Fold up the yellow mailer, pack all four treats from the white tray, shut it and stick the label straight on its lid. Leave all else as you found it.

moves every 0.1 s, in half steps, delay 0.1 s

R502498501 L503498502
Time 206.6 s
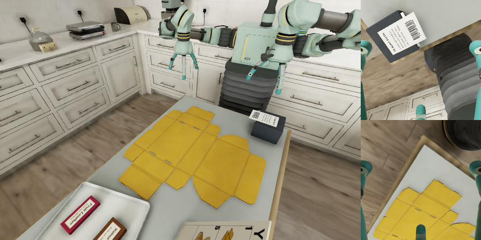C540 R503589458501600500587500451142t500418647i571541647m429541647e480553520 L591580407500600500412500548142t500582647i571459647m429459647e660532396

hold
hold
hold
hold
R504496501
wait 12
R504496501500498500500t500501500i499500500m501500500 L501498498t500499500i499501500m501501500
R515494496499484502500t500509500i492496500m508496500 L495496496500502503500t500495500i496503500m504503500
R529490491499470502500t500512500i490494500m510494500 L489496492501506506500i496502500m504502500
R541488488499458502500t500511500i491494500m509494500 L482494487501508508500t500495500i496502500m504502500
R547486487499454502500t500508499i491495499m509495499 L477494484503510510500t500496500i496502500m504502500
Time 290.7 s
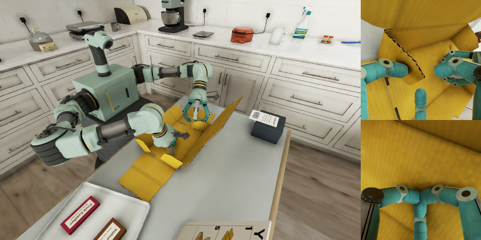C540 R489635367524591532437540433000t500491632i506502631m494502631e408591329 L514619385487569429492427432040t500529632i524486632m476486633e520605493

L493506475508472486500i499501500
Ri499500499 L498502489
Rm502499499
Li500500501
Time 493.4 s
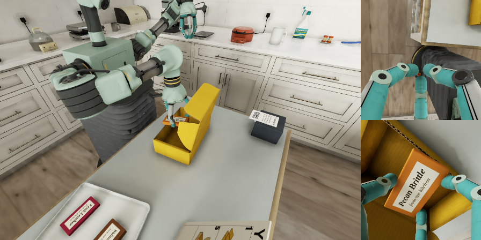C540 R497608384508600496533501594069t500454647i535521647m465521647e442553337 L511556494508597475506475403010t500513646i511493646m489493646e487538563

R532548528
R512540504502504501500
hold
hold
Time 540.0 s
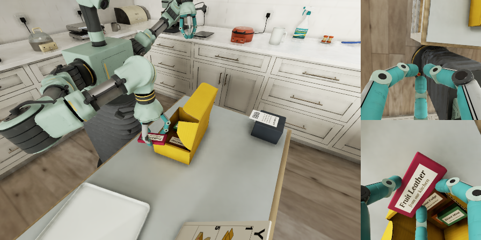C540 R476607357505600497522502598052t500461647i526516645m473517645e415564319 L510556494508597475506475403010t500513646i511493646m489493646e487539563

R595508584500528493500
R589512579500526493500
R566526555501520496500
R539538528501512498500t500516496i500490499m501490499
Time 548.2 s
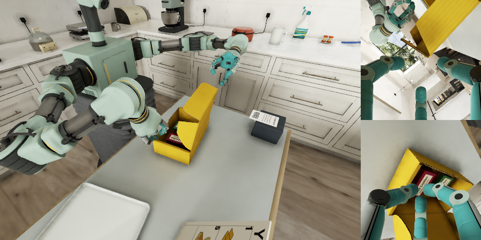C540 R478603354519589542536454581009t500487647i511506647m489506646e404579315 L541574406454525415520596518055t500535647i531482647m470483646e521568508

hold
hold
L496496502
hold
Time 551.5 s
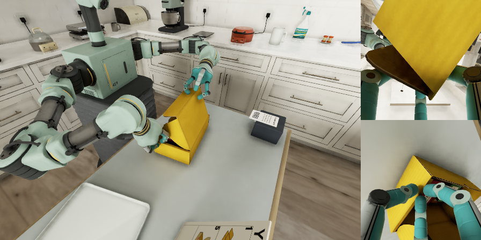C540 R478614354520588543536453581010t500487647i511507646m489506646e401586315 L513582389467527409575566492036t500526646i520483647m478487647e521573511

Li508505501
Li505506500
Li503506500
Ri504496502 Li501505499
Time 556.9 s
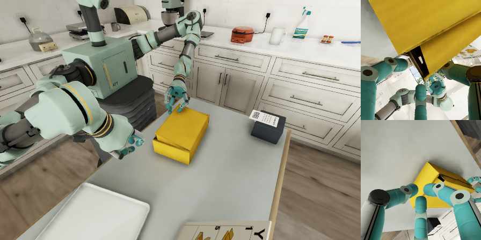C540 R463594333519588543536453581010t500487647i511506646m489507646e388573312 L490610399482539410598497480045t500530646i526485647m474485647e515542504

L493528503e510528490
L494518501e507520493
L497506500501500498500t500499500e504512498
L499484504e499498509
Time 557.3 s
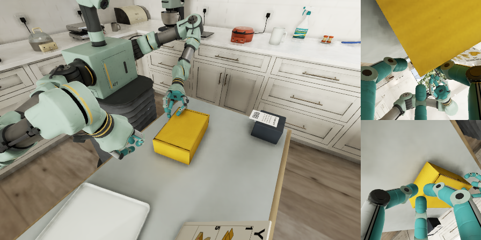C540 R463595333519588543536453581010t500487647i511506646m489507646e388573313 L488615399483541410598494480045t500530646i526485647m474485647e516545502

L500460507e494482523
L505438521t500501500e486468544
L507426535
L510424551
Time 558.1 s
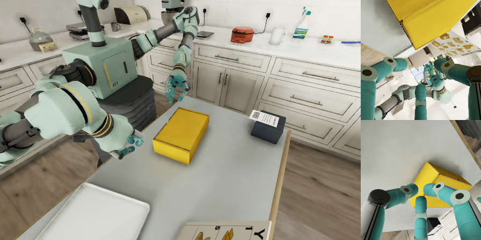C540 R463594333519588543536453581010t500487647i511506646m489507646e388573313 L491599409484541410598494480045t500530646i526485647m474485647e511538521

hold
hold
hold
hold
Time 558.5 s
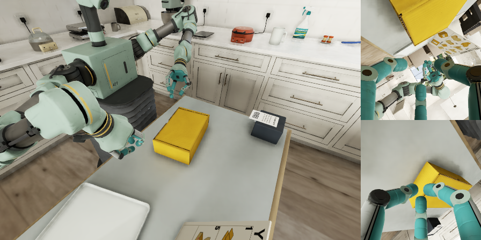C540 R463595333519588543536453581010t500487647i511506646m489507646e388573313 L492596412484541410598494480045t500530646i526485647m474485647e509537527

hold
Re507504500 Le500506500
Re509508501 L499496502e498510503
Re512512501 Le494514505
Re513514502 Le491518509
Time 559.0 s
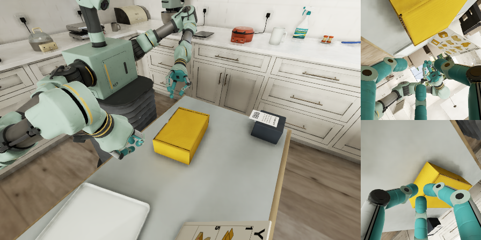C540 R463595333519588543536453581010t500487647i511506646m489507646e388573313 L492596412484541410598494480045t500530646i526485647m474485647e509538527

Re515516503 Le490522510
Re516516502 Le489526512
R499494504e518518503 Le488530513
Re519520504 L498496503e488532513
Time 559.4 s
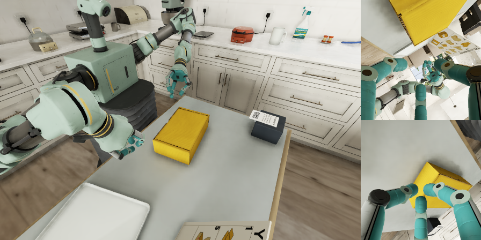C540 R463595333519588543536453581010t500487647i511506646m489507646e390576313 L492596412484541410598494480045t500530646i526485647m474485647e507540528

Re519520504 Le488534513
R499496502e516518505 Le488534513
Re516516505 Le487536511
Re517516507 Le487538511
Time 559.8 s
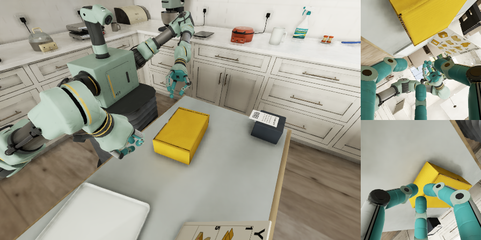C540 R463594333519588543536453581010t500487647i511506646m489507646e392579313 L492596412484541410598494480045t500530646i526485647m474485647e504545531

Re517518507 Le487540511
Re519516508 Le487542511
Re517516510 Le489544509
Re516514512 L499498502e489544509
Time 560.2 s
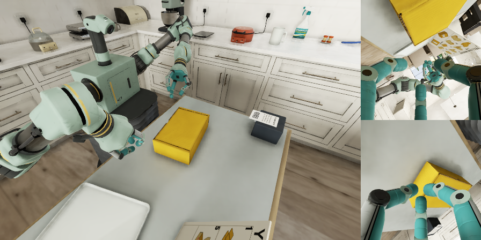C540 R463594333519588543536453581010t500487647i511506646m489507646e394582314 L492596412484541410598494480045t500530646i526485647m474485647e502551533

Re516514512 Le490544507
Re515512513 Le491544506
R498498503e513510512 Le492540504
Re512508511 Le493534503
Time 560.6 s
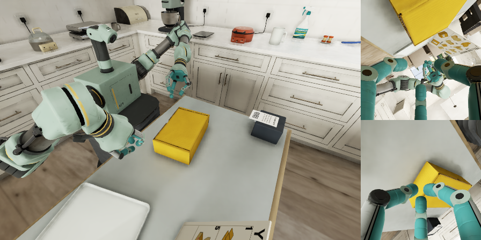C540 R463594333519588543536453581010t500487647i511506646m489507646e396585316 L492596412484541410598494480045t500530646i526485647m474485647e499558534

Re510506510 Le496526502
hold
L499500502
Re506502502 Le502508497
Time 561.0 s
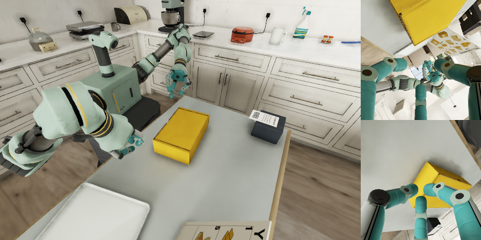C540 R463594333519588543536453581010t500487647i511506646m489507646e397586318 L492595412484541410598494480045t500530646i526485647m474485647e498562535

hold
hold
hold
hold
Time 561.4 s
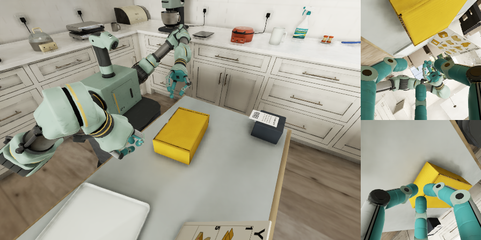C540 R463594333519588543536453581010t500487647i511506646m489507646e397586318 L492596412484541410598494480045t500530646i526485647m474485647e498563535

L500498503500500497500i499501500m501501500
L516498502503502485500t500498500i497502499m503502499
L534498500508502471500t500491497i488507495m512507495
L550496496511504461500t500498500i497502499m503502499
L554496497512504457500t500492497i489506496m511506496
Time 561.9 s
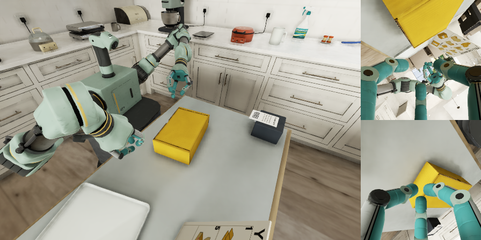C540 R463594333519588543536453581010t500487647i511506646m489507646e397586318 L494596412486543411597488479037t500528646i523487645m478487645e497562535

L557496497513506455500t500502502i504498503m496497503
L556496498513506455500
L556496498513504455500
L556498498513504455500i503498501
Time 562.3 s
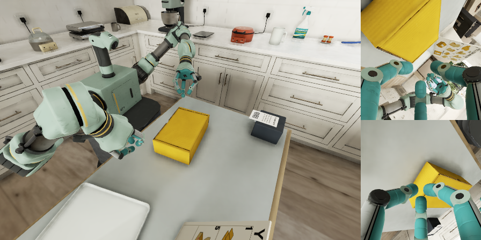C540 R463594333519588543536453581010t500487647i511506646m489507646e397586318 L504596411495552415590466474032t500525646i520488646m480488646e496558531

R499498502 L556498498513504455500
L556498498514506456500m499500500
L554498497514506456500
L554500497514506456500
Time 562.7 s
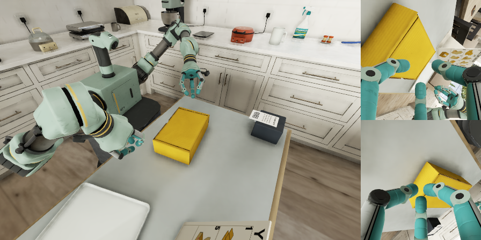C540 R463594333519588543536453581010t500487647i511506646m489507646e397586318 L514596411507558419578446468037t500527647i523487647m477486647e494554527

L556502498516504455500
L554502497517506456500e496486468
L556504498517506456500e503494468
L554506497518506458500e511502471
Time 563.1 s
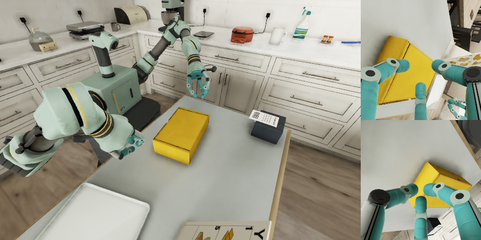C540 R463595333519588543536453581010t500487647i511506646m489507646e397586318 L524596410520562424561431460038t500527647i523486647m477486647e492550522

L556508498518506458500e514504471
L554508497520506458500e514504471
L554508497520506458500e515506469
L551510498520506458500e515508469
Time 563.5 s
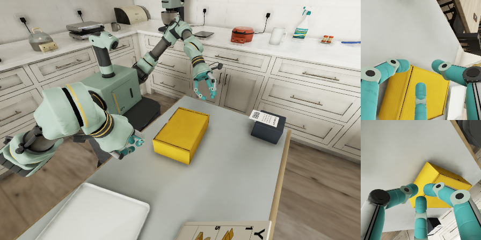C540 R463595333519588543536453581010t500487647i511506646m489507646e397586318 L533598410532564430541424450038t500527647i523486647m477486647e494551518

L551512498522506459500e515510469
L553512499522506459500e518514468
L554514497524506460500e519514467
L554516497524506460500e519516467
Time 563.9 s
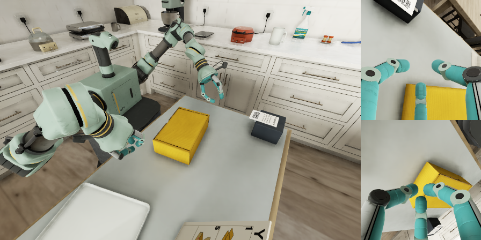C540 R463595333519588543536453581010t500487647i511506646m489507646e397586318 L543600409545563437520424439038t500527647i523486647m477486647e496552513

L553516499524506460500e521518468
L551518498524506460500e522522469
L551516498525506462500e524524470
L551516498525506462500e525528469
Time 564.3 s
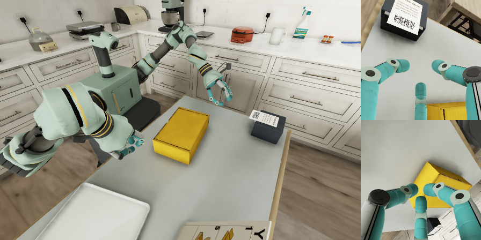C540 R463595333519588543536453581010t500487647i511506646m489507646e397586318 L552603408557560443501431428038t500527647i523486647m477486647e499554508

L553516499525506462500e524530470
L551518498524506460500e521526468
L551518498523506462500e521528471
L546514498521506464500e522528474
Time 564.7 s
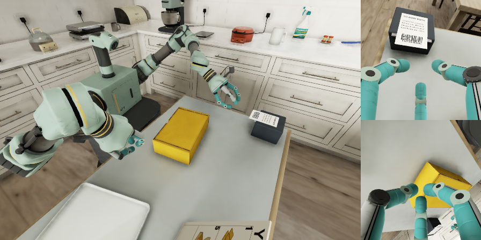C540 R463595333519588543536453581010t500487647i511506646m489507646e397586318 L562606408567554450484444419038t500527647i523486647m477486647e503559504

L532510501515504476500e519526484
hold
hold
hold
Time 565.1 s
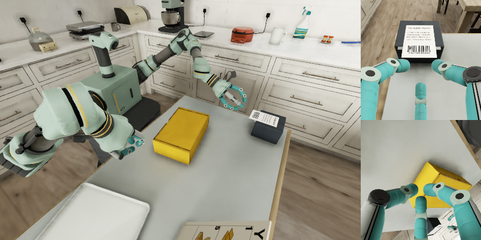C540 R463595333519588543536453581010t500487647i511506646m489507646e397586318 L568609407574547453474456414038t500527647i523486647m477486647e505562501

hold
hold
L515510493
L529522487
L541532478
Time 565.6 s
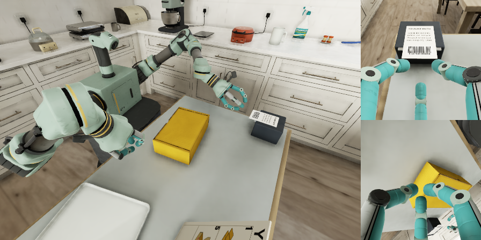C540 R463594333519588543536453581010t500487647i511506646m489507646e397586318 L569609407574547453474456414038t500527647i523486647m477486647e505562501

R500498503 L544532477
L542522476
L538512478t500495500i496502500m504503500
L534504480i495503500m505503500
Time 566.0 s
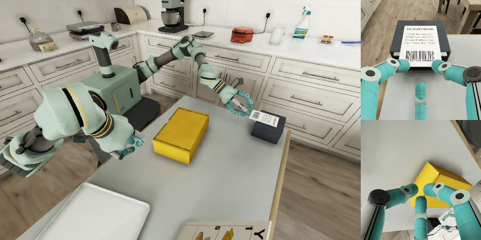C540 R463595333519588543536453581010t500487647i511506646m489507646e397586318 L577615402574547453474456414038t500527647i523486647m477487647e509568495

L529502484t500494500m505503500
L519498491t500494500i495503500m505503500
L508500496t500498499i497502499m503502499
Lt500493497i490506496m510505496
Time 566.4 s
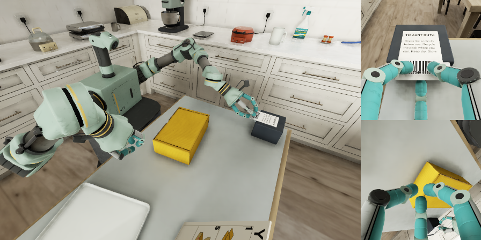C540 R463595333519588543536453581010t500487647i511506646m489507646e397586318 L581615399574547453474456414024t500519647i518490647m483490647e510571491

Lt500497499i497502498m504502498
Lt500493498i492504497m508504497
Lt500501502i501499502m499500502
L499500504t500499501i500500502m500500502
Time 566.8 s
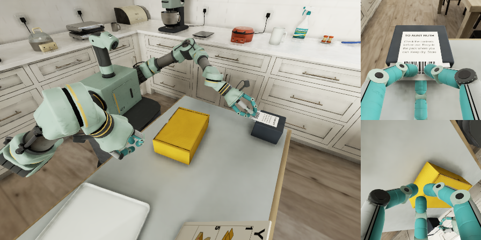C540 R463595333519588543536453581010t500487647i511506646m489507646e397586318 L581615399574547453474456414009t500513645i511494644m490494644e510572491

Lt500499502i500500502m500500502
Lt500496501i497502501m503502501
Lt500496500m504502500
Lt500495500i496502500m505503500
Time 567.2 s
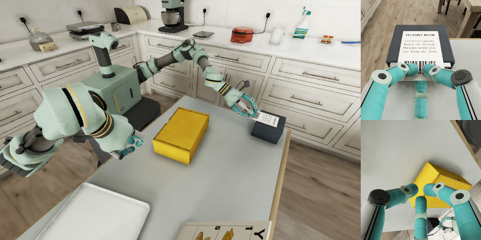C540 R463595333519588543536453581010t500487647i511506646m489507646e397586318 L582616399574547453474456414008t500512647i511494647m489494647e510572491

L499498502t500495500i495503500m500500499
Lt500495500i494503499m500500499
Lt500495499i494503499
Lt500494496i492504495m511506495
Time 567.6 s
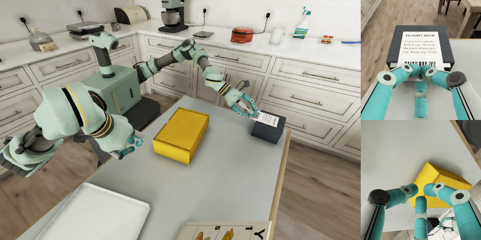C540 R463595333519588543536453581010t500487647i511506646m489507646e397586318 L582615399574547453473456414004t500508648i508496648m489493647e510572491

Lt500488492i485508489m518511489
Lt500484489i479511484m524514484
Lt500484490
Li481509486
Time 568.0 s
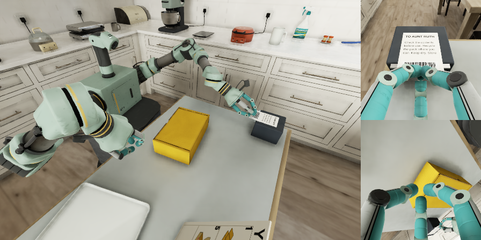C540 R463595333519588543536453581010t500487647i511506646m489507646e397586318 L582615399575547452473455415000t500507646i506498646m492495646e510572491

L498506503m520512486
hold
hold
L498508503502500501500
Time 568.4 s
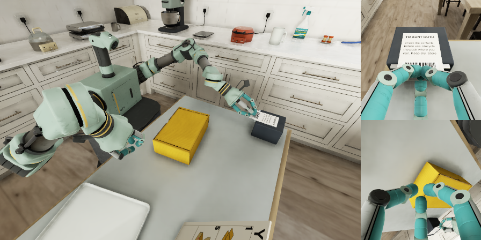C540 R463595333519588543536453581010t500487647i511506646m489507646e397586318 L582615399575546452473455415000t500507646i506498646m492495646e510572491

hold
hold
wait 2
R505498504496488492500t500492500i507504500m493504500 L494498505
R511496505492476484500e500492503 L493490507
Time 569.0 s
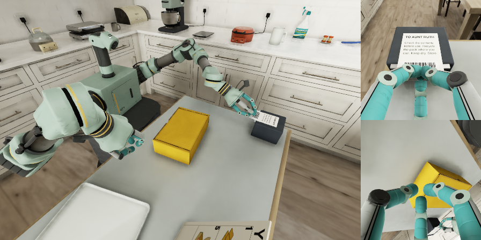C540 R463595333519588543536453581010t500487647i511506646m489507646e397586318 L582615399575546452473455415000t500507646i506498646m492495646e510572491

R515496506489466477500 L489482509
R515494506487464473500 L485474511
R513496507487462473500 L481468513e488478503
R514496505487462473500 L481462513t500487492i484508489m516510489e486476505
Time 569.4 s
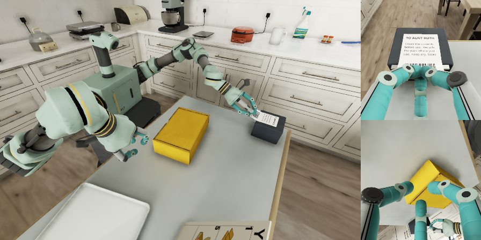C540 R465595333522588541518455587026t500479647i518510646m482510646e397585318 L581613400575547453473456414000t500507646i506498645m494496646e510570492

R516498505487462473500 L479460515t500490495i487506492m513508492e484474508
R518496503487462473500 L475458517
R516496505487462473500 L469452522
R515494506487462473500 L465450524t500489494
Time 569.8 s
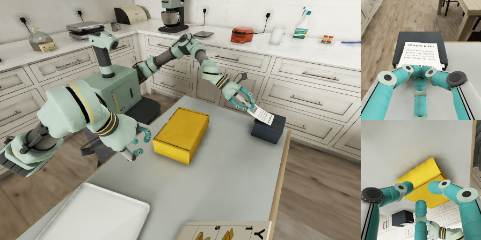C540 R468595334527588540491461591026t500479647i518510646m482511646e398586318 L577607402574547453473456414000t500507646i506498646m494495646e507565494

R515496506487462473500 L459448522m513509491
R516496505487464473500 L453452518
R518498503487464473500 L447456509
R515496503487464473500 L440464501502498501500
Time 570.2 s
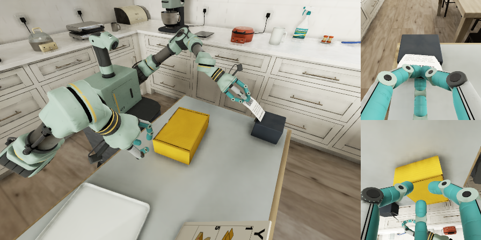C540 R471594334531586540465471589026t500479647i518510646m482511646e398587318 L571599405575547453473456414000t500507646i506498646m494495646e503559499

R515496503487462473500 L434470492
R515496503487462473500 L430478484500496503500
R516498505487462473500 L429484478500496503500
R516498505487462473500 L429486476e467468467
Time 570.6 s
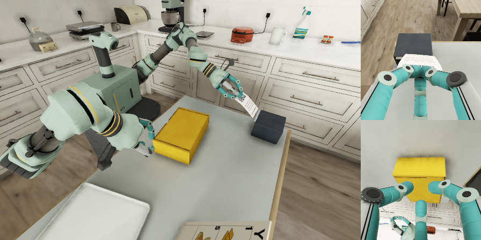C540 R474594334535584541443484581026t500479647i518510646m482511646e399588318 L561594404575548454474456414000t500507646i506498646m494495646e498554499

R516496505486462475500 L427488474502496501500
R516496505486464475500 L427488474502496501500
R516496505484464474500 L427490474
R516496505482466474500 L430490474500496503500
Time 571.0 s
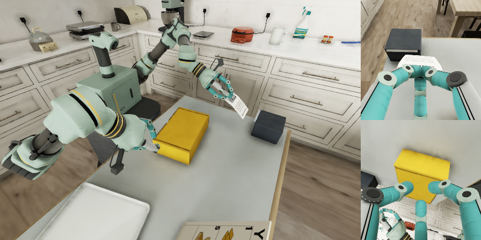C540 R477594335538582543426500567026t500479647i518510646m482511646e400589318 L549592399575549456477456413000t500507646i506498646m494495646e492548494

R516496505480466473500 L430492474500496503500
R515496506479466475500 L428492473500496503500
R516496505480466473500 L427494474
R516496505480466473500 L427494474502496501500
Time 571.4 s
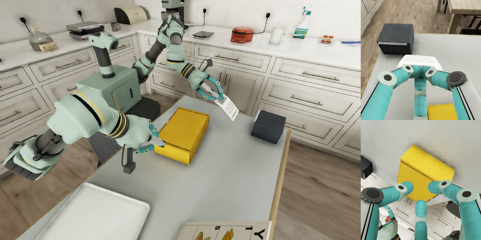C540 R480594335542580542415519550026t500479647i518510646m482511646e401590318 L537591395576550457479456412000t500507646i506498646m494495646e487544488

R516496505478468472500 L427494474
R516496505477468474500 L427496474502496501500
R516496505477468474500 L429496476500496503500
R516496505479466475500 L427500474500496503500
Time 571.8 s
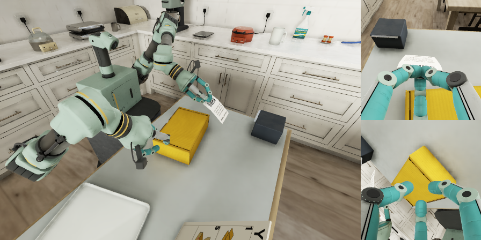C540 R483593335547578541412537529026t500479647i518510646m482511646e401590317 L525591390576550459481457412000t500507646i506498646m494495646e480540482

R515496506480466473500 L429500476500496503500
R516496505480466473500 L427500474
R516496505478468472500 L427500474500496500500
R516496505477468474500 L428502473500496500500
